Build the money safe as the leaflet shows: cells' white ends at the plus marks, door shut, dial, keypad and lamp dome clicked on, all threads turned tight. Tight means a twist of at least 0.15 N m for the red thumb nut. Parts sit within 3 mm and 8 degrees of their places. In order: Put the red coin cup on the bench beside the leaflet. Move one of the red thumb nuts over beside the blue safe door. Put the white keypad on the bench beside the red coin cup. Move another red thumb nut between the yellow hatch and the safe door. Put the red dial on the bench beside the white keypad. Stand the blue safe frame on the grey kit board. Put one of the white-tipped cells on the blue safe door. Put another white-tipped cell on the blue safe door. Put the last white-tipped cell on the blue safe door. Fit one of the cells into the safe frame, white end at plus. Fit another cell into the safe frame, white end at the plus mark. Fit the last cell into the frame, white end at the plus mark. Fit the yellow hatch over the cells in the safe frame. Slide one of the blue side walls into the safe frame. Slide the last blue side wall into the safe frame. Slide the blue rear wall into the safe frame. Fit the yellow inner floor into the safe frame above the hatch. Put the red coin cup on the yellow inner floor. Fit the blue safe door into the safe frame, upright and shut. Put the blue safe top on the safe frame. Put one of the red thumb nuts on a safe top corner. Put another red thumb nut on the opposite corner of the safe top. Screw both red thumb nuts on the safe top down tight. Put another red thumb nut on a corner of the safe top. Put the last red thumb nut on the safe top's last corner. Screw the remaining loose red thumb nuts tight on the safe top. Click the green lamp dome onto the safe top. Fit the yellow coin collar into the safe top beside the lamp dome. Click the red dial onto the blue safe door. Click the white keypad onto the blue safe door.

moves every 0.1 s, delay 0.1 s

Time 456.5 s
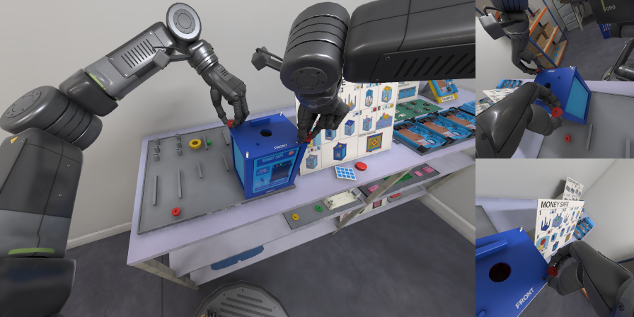C546 R541563328502600501580498560016t515531624i524561625m506563625r490542556l478542551e585501270 L493564347503600501416502554016t516468624i524438625m506436626r490458556l478458551e420539314 E512538

R501498498500502500500t501499500i500502500m500502500r500499500 Lt500502500i500498500m500498500
Rt501499500i500503500m500502500 Lt500502500i500497500m500497500
R500499498500500500500t501499500i500503500m500502500 Lm500497500
Rt500499499 L500499499500500500500t500501500
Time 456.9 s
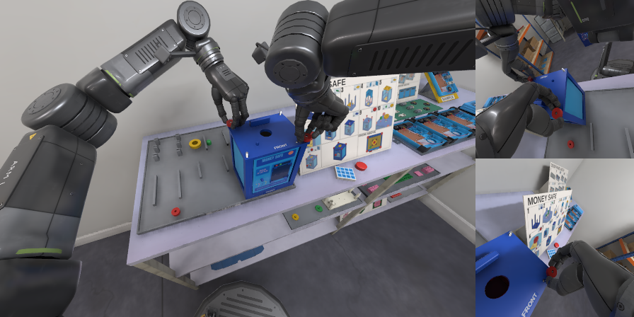C546 R541563328502600501587498549021t515528624i524563625m506565625r490541557l478542552e582501271 L493564346502600501424501565022t516471624i524435625m506434626r490459557l478459552e424539315 E512538

R501500499i500501500
R501499499500493500500i500502500r500500503l500500501 L500498499500493500500
R500500499499471500500e524503490 L501499499500471500500i500500501r500500502l501500501
R500499499499449500500t500500501l500500501 L500499498499449500500t499500500
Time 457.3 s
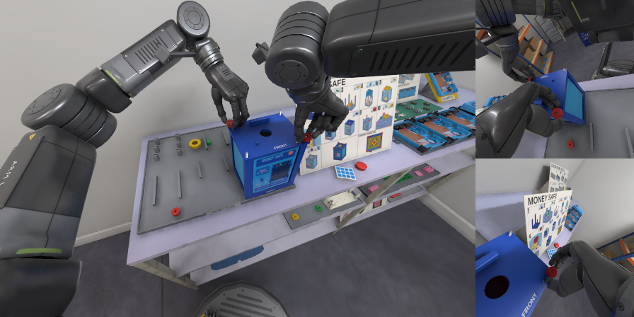C546 R541563328502600501586498551024t515527623i524565625m506566625r490541557l478542552e582501271 L493564346502600500422501563024t517472624i524434624m506432626r490459557l478459552e423539315 E512538

R501498498499439500500e553517478 L500498497499439500500t499501500r500500505l501501504
R501499497499439500500l501499501 L501497497499439499500t499501500e460486478
R501499498499443500500r500500502l500500501 L502498499499443499500i500499500
R501499499500447500500m500501500r500500503l501498503 L501499499500447499500r500500502l500500502e481455474
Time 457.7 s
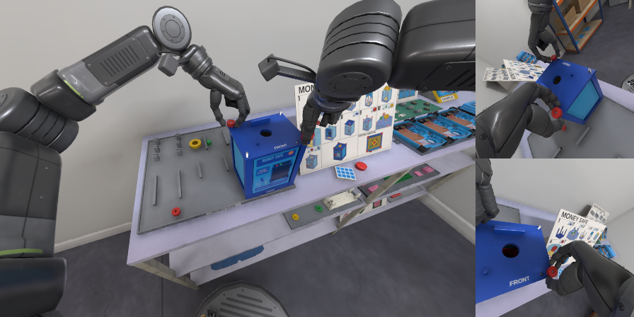C546 R541563328502600500530500595025t515527624i524567625m506566625r490541559l478542553e600506264 L493564346501600500400501495025t516473624i524434625m506432626r490459561l479460555e407537308 E512538

R501499500500449500500t500499500r500500503l500499503 L500499499500450499500r500500502
R501499499500449500500i500501500r500500503 L499498499500450499500r500500502l500500502e503455482
R501498499499449501500l501499503e519538503 L500499498499450499500r500500502
R501499500499448501500r500500502l501499503e511543513 L501499499499448500500r500500502l500500502
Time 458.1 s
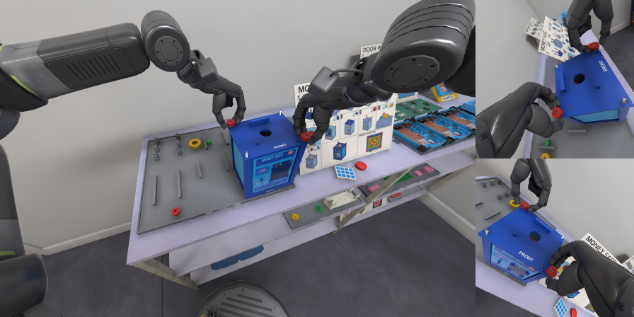C546 R540563328503600500461501592026t515527624i524567625m506567625r490541563l478540556e613518260 L493563346501600500426501432026t516473624i524433625m506432626r490459564l478460557e402522300 E512538

R501499501499447500500r500500502 L501498500499446500500
R501500500499444500500 L501498500500443500500l501500501
R500499499499441500500r500499501l500500501 L500499499500441500500
R499499499499438500500 L499499499499438500500e559476505
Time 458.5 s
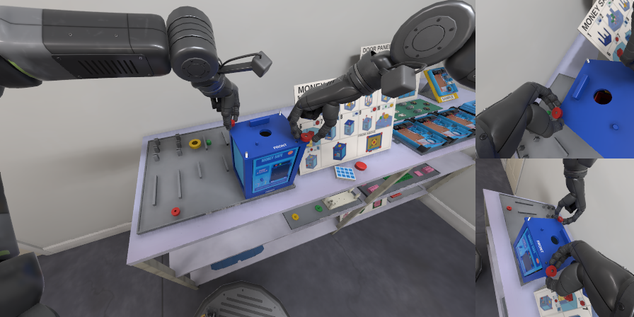C546 R541563328503600500411503545026t515526624i524568625m506567625r490541565l479539559e614533266 L493564347502600500488500401026t516473624i524433625m506432626r490459565l478461559e413509299 E512538

R499499499499436500500 L500499499498436500500e564480504
R499499499499444500500 L500498498499444501500e558485501
R499499499499466500500 L500499497499466501500
hold
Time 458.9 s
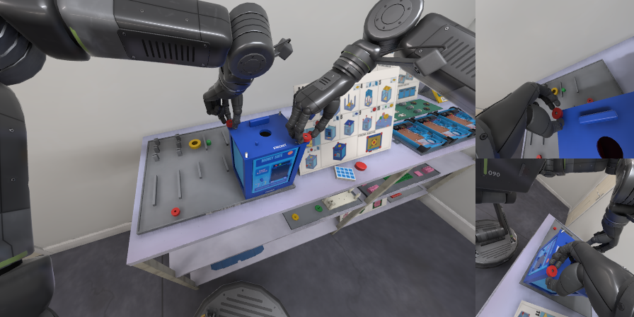C546 R541563328501600501409501460026t515526624i524568625m506567625r490540566l479539560e599538281 L493564347502600501569499428026t516473624i524433625m506432626r490459566l479460559e437501299 E512538

hold
L500499498500500500500
hold
hold
